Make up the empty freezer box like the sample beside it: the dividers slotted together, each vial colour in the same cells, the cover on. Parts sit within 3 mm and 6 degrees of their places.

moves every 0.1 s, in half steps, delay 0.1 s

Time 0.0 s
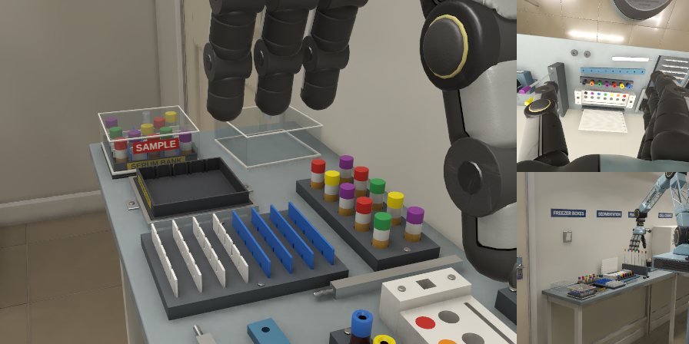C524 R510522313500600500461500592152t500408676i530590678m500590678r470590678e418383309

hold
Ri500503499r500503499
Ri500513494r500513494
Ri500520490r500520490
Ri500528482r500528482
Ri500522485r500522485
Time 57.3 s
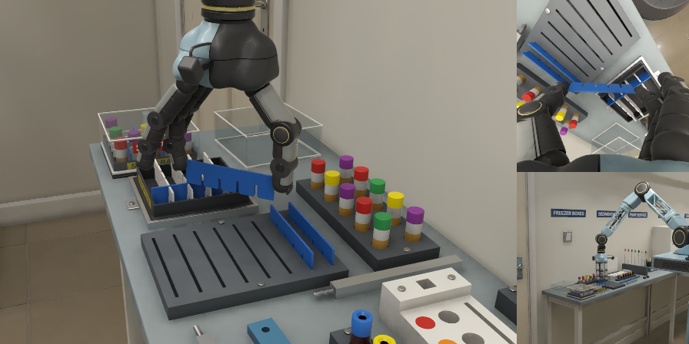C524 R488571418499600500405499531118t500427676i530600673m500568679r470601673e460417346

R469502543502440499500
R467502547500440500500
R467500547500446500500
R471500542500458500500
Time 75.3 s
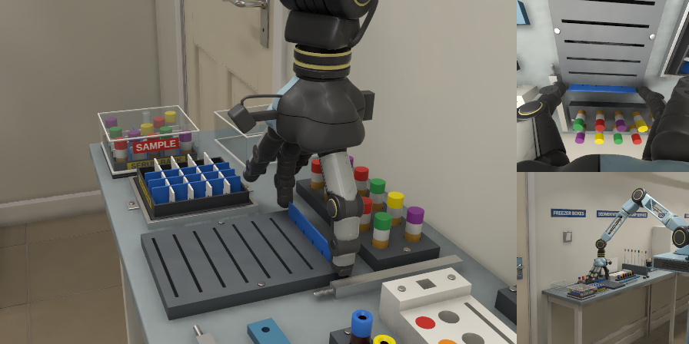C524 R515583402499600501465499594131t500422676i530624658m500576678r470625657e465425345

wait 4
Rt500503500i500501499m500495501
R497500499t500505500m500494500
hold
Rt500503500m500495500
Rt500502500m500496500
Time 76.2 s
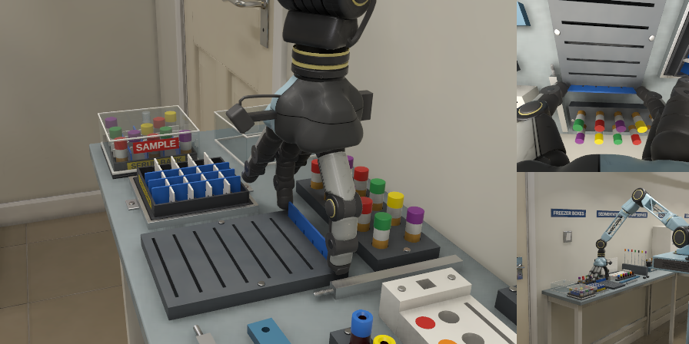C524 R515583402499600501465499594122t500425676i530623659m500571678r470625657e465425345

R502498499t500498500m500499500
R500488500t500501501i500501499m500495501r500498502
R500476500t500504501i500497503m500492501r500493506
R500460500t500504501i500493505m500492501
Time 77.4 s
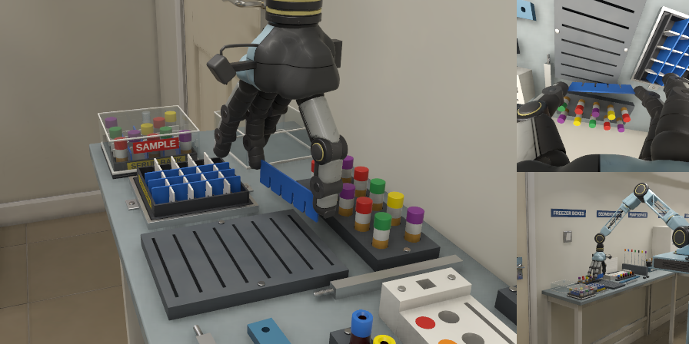C524 R506571410500600501443499582118t500426676i530605671m500567678r470608670e460417346

R449500555501436502500r500496502e507512505
R451500551500436500500e508512509
R451500551500436500500r500496502
R449502552501438502500
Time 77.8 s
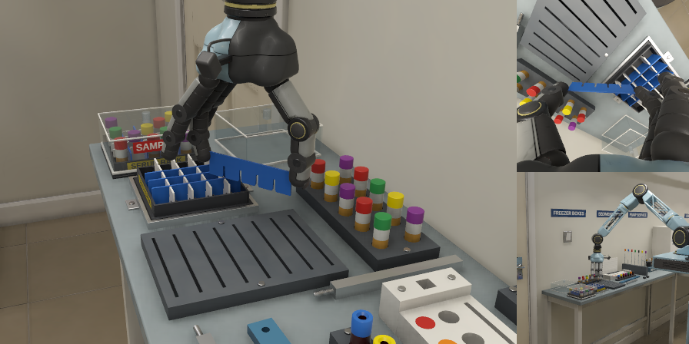C524 R493571424499600500408499540118t500426676i530600674m500567678r470604672e461420350

R449502552501438502500
R449502555500438500500
R445502557500440500500
R448502553501448502500
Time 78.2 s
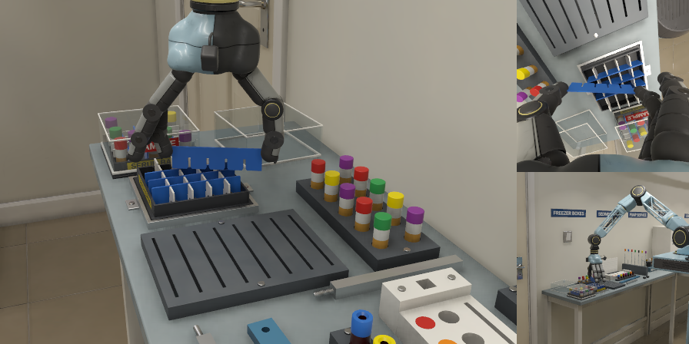C524 R483571434499600500400499499118t500426676i530600674m500567678r470601673e462422353

R455500546501460502500
R466500533502476499500
R478500522502488499500
R491500508500494500500
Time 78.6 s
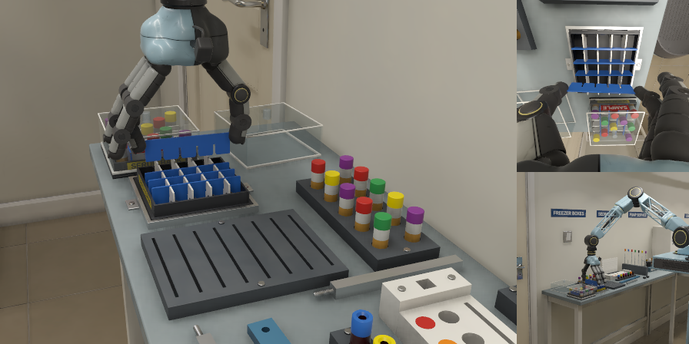C524 R473572444499600500405499468118t500426676i530600674m500567678r470601673e463424359

R498500501
hold
hold
hold
hold
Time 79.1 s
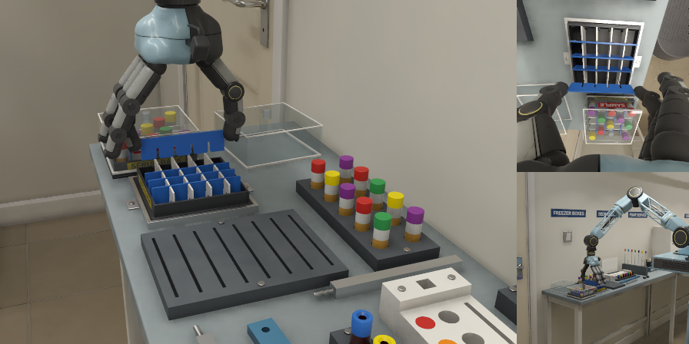C524 R472572445499600500406499465118t500426676i530600674m500567678r470601673e462424360

hold
R500506500503500498500
R500512500504500495500
R499514498503500494500
R500512500503500494500
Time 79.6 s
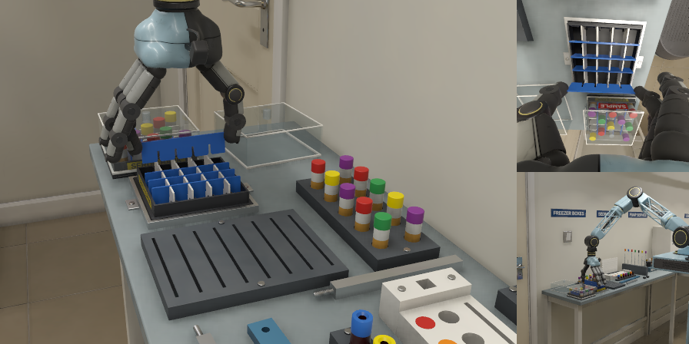C524 R472573445501600501406501465118t500426676i530600674m500567678r470601673e462424361

R500512500
R499512498501500497500
R497510499
R496506500
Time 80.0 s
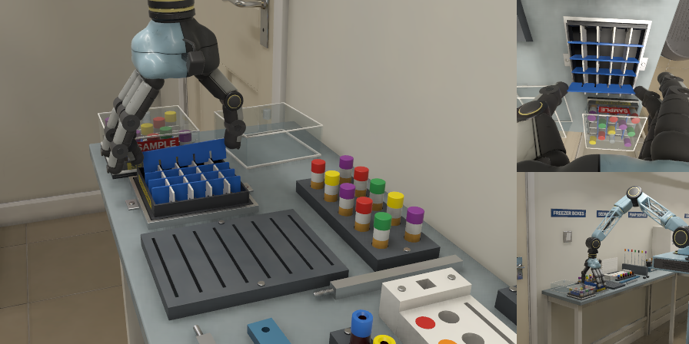C524 R472576445504600503406505465118t500426676i530600674m500567678r470601673e461424363

R496504498e504506495
R495504496e505506493
R496504498500500504500e508510493
R499504503500498507500
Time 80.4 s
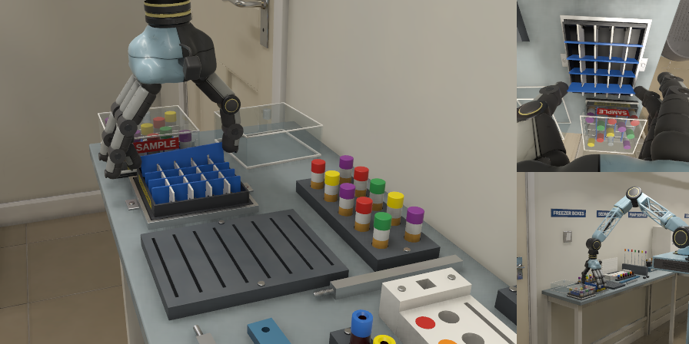C524 R471577445504600503406505465118t500426676i530600674m500567678r470601673e462425362

R504504502498500508500
R504506500497500506500
R504508500
R503510501
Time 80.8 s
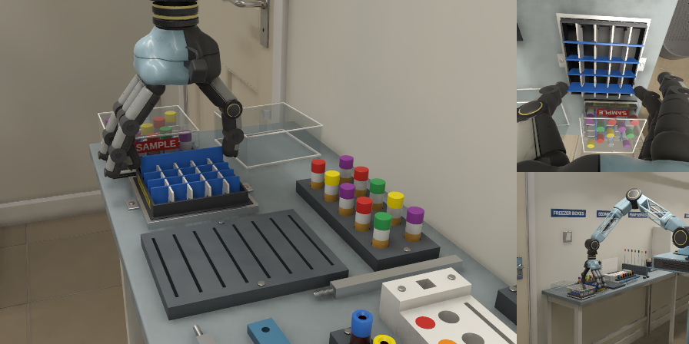C524 R472578445499600501406499465118t500426676i530600674m500567678r470601673e465429361

R501510502
R500510500
R500508500
R500504500
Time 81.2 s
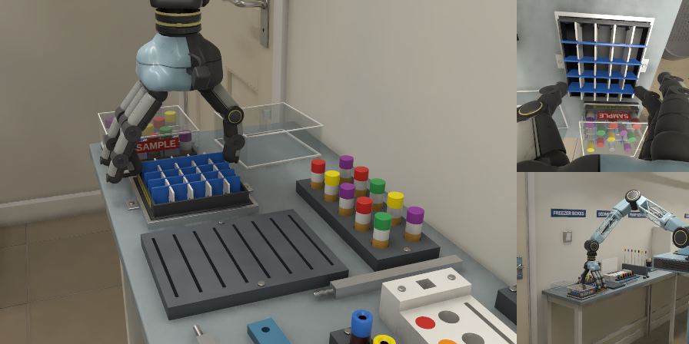C524 R472581445499600501406499465118t500426676i530600674m500567678r470601673e465430362

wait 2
Rt500503501m500496500
Rt500499500m500500501
R500498500m500501500
Rt500499500
Rt500499500m500501500
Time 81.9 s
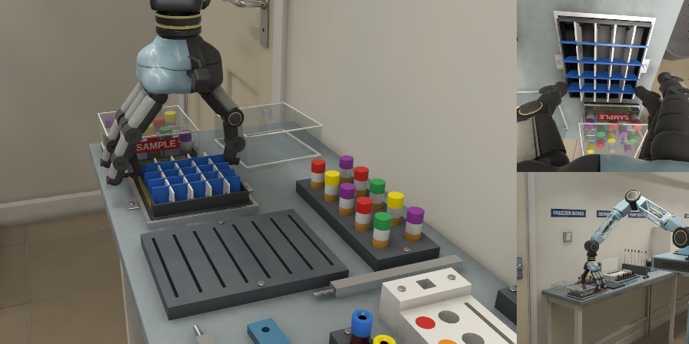C524 R472581445499600501406499465120t500425676i530600674m500569679r470601673e465430362

Rt500498500
Rm500501500
Rt500498501i500507496m500503500r500507496
R500496500t500497501i500515491m500506500r500515491
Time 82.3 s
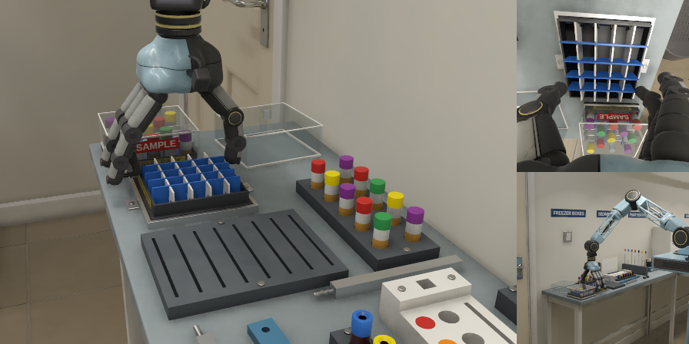C524 R472581445499600501406499465123t500423676i530600674m500570678r470601673e465430362

R500490500t500497500i500516490r500516489
R500482500i500516489r500515489
R500474500t500500499i500511491r500510492
R499472498t500501500r500507494
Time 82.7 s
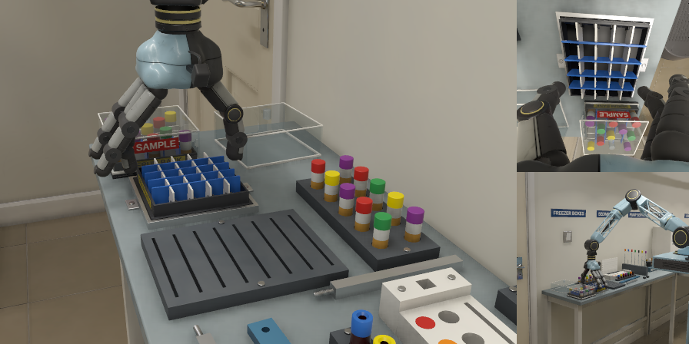C524 R472579445499600501406499465131t500420676i530617664m500575679r470617663e465429362

R499478498t500502500i500504496r500504497
R500488500
Rr500501499
hold
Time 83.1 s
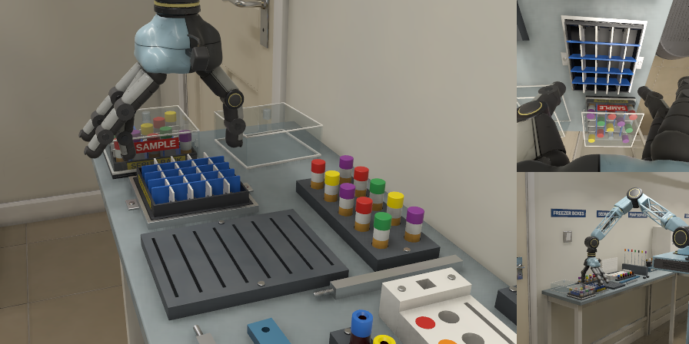C524 R472574445499600501406499465131t500421676i530624658m500575679r470625657e463426360

hold
R500490500t500503500m500498499
R502480499t500507500m500494499
R508474498500502500500t500510500m500491500
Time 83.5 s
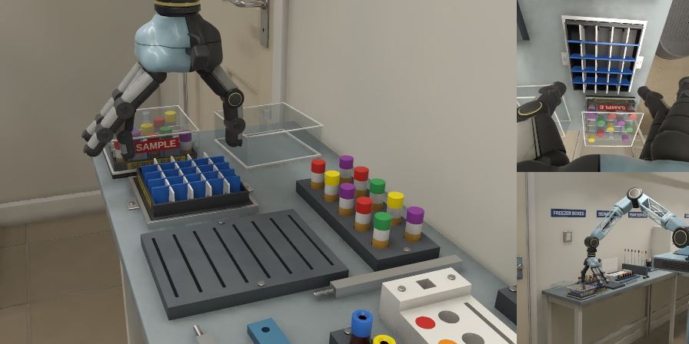C524 R472573445499600501406499465130t500422676i530624657m500575678r470621661e463425360

R516476496501504502500t500510500m500490500
R525484495501508502500t500508500m500489500
R533494493502512499500t500506500m500489500
R535500493502514499500t500506500m500489500
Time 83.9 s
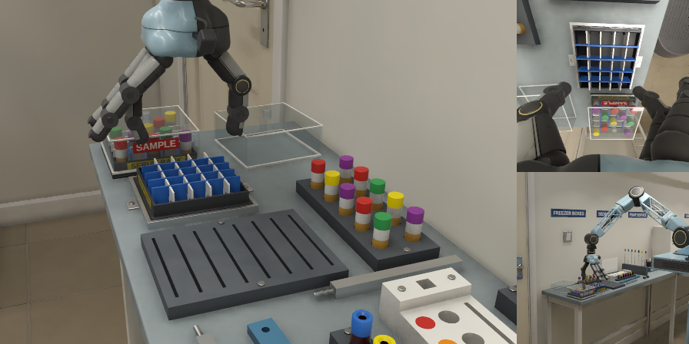C524 R476568444498600502405499469106t500433676i530624657m500562678r470620661e463423356

R535500493503516501500t500507500m500489500
R537502492503516501500t500508500m500488500e510510485
R537502492502516499500t500509500m500488500e508508486
R535500493503518498500t500509500m500488500
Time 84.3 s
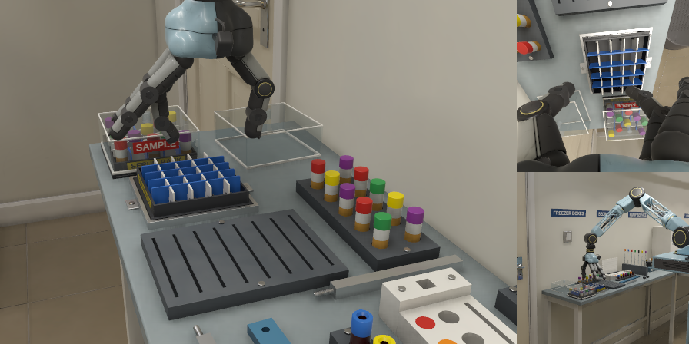C524 R484569443498600504402499481085t500440676i530624657m500548678r470620661e465425354

R535500493503520498500t500509500m500488500
R536500491503520498500t500509500m500488500
R534502492504520500500t500509500m500488500
R535500493504520500500t500510500m500488500
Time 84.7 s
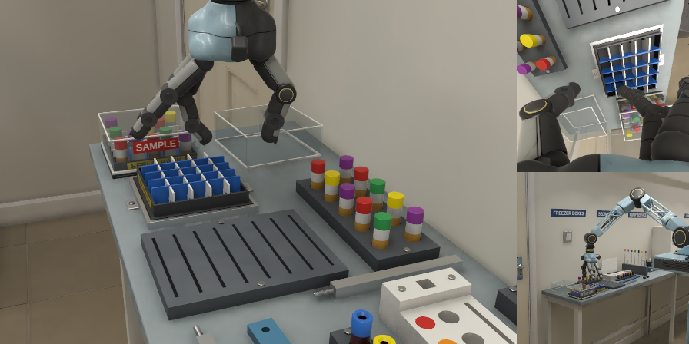C524 R491569442500600506400500494064t500448676i530624657m500536678r470620661e465426352

R535500493502522499500t500511500m500495500
R535500493502522499500t500512500m500496500
R534500492503520498500t500512500m500498500
R536500491504520500500t500512500
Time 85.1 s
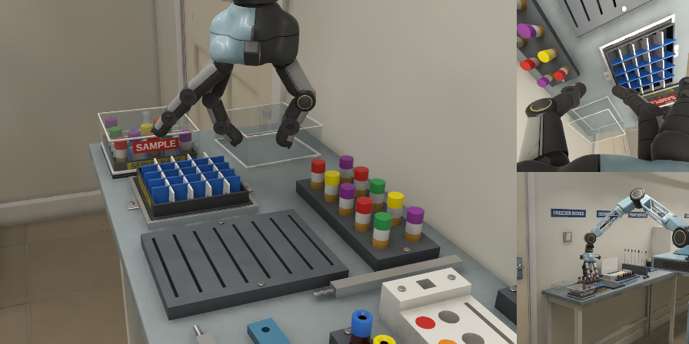C524 R500569440501600508401500512041t500461676i530624657m500526678r470620661e466427351

R535500493504520500500t500501499m500497499
R535502493503518498500t500503499i500496503m500493498r500502499
R534500492502518499500t500503500i500501500m500500501r500504496
R534500492502518499500m500502501r500504496
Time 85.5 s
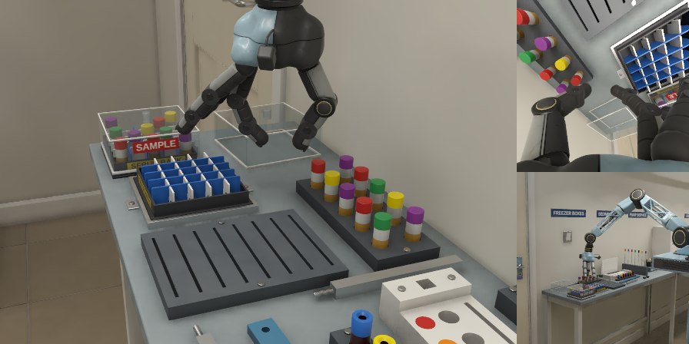C524 R507569439503599511403500525032t500467676i530623658m500523677r470621661e466427350

R537502492502516499500t500504500
R535502493502514499500t500501500m500499500
R534500492502512499500t500503499i500496503m500494498r500496503
R528500493502508499500t500502500i500499500m500501500r500501500
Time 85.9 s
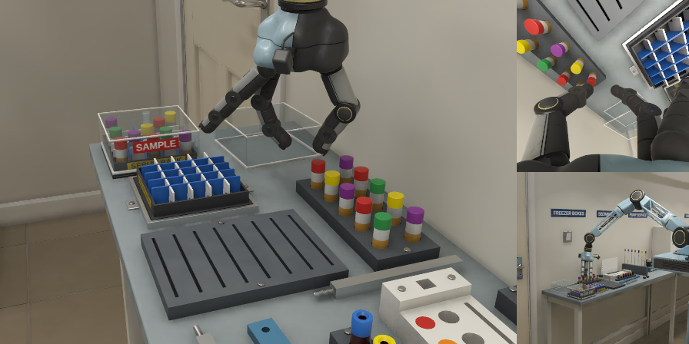C524 R516569437505599512407500538029t500471676i530625657m500524678r470624657e468430349

R523500496502506499500m500502500
R513500499502504499500
Ri500502499
Ri500501500
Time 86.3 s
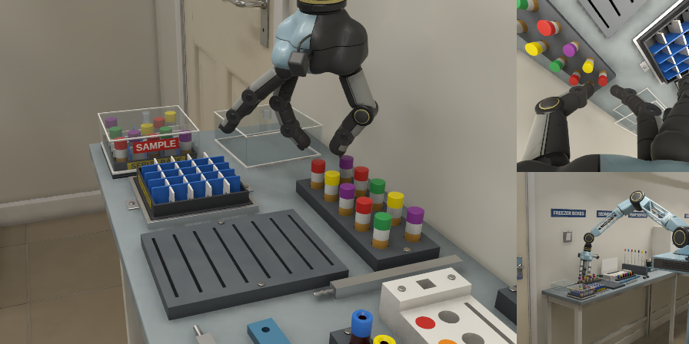C524 R520570436505599513409500542028t500473676i530624657m500524678r470625657e468431349

hold
hold
hold
hold
R500510500
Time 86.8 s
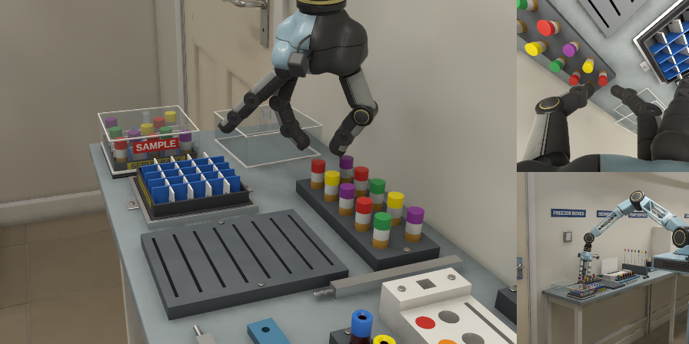C524 R520570436506599513409500542028t500473676i530625657m500524678r470625656e468431349

R501522502
R501530502
R501528502
R502524499e509518499
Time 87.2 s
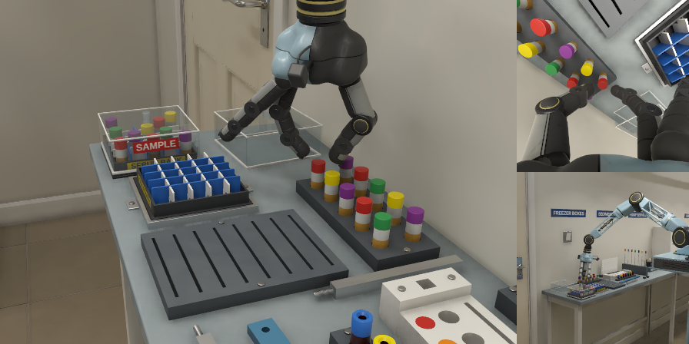C524 R520574436505599513409500542028t500473676i530625657m500524678r470625656e469433350

R502520499
hold
hold
hold
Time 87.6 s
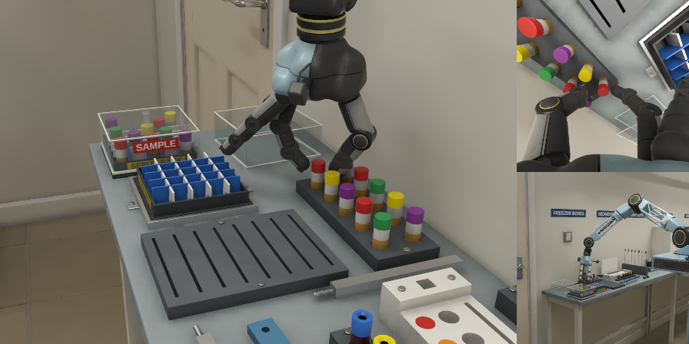C524 R520578437506599513409500542028t500473676i530625657m500524678r470625656e471436350

R499500498
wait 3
Rt500503500m500497500
Rt500504500m500496500
Rt500504500m500496500
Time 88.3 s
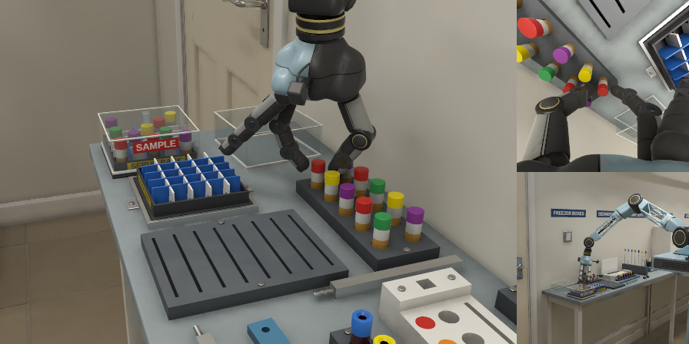C524 R520578436506599513409500542026t500474676i530625657m500523678r470625656e471436350

Rt500504500m500496500
Rt500504500m500496500
Rt500504500m500496500
Rt500501499m500497499r500499501
Rt500504498i500497503m500493497r500494505
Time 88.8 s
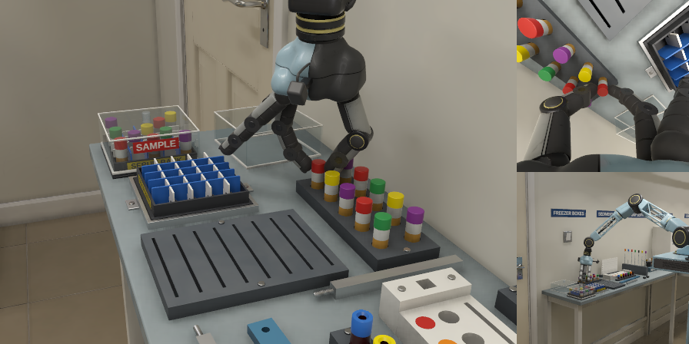C524 R520578436506599513409500542016t500479676i530625657m500518678r470625657e471436350

Ri500493506r500493506
Ri500492506r500493506
Rt500504499i500492506m500494498r500492506
Ri500492506r500492506
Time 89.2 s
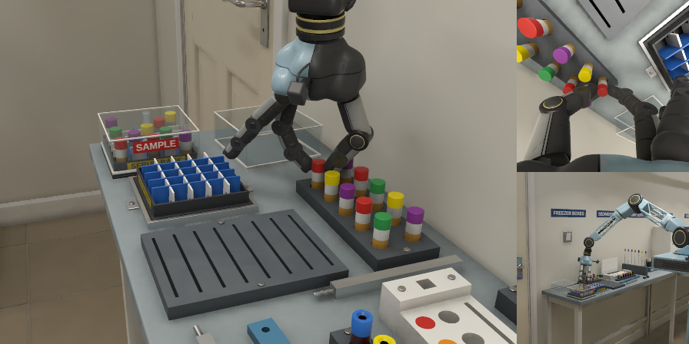C524 R520578436506599513409500542015t500479675i530616664m500517677r470617663e471436350

R499494498i500492505r500492506
R499484498i500492505r500492505
R500470500i500492505r500493504
R500454500i500492505
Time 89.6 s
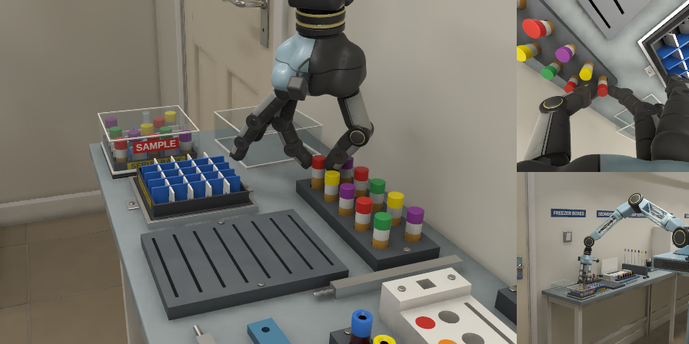C524 R520574436506599513409500542015t500479675i530607670m500517677r470607670e470434350

R498442501i500493504r500495503
R496436500r500495503
R483450503498498501500
R465472507500492500500
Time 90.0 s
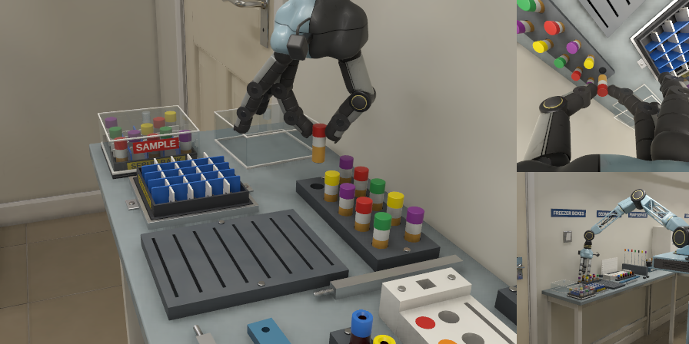C524 R519562436506599513409500541015t500479675i530600674m500517677r470601673e466426347

R442490508500482500500
R422496508500472500500
R409498511501466502500
R403500512499460503500e491486489
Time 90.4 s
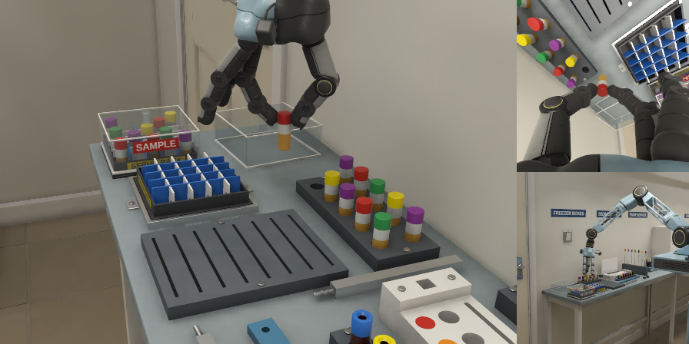C524 R505561438504599514403501526015t500479675i530600674m500517677r470601674e463422347

R400502511498456501500e494490490
R400500514500454500500
R400498514501456502500
R401500513499458503500
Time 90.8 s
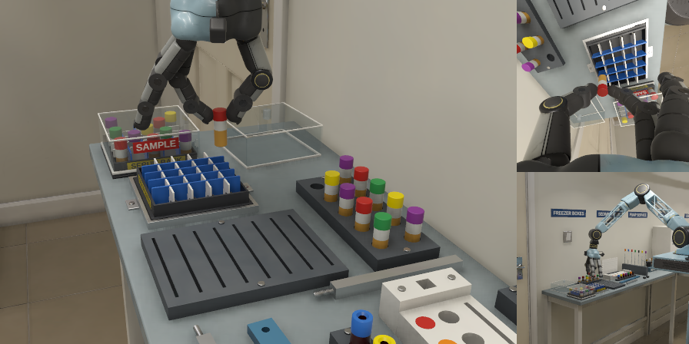C524 R483561441500599514400501493015t500479675i530600674m500517677r470601674e461418345

R407500512499464503500
R416500511501472502500
R435506507501480502500
R459518505501490502500
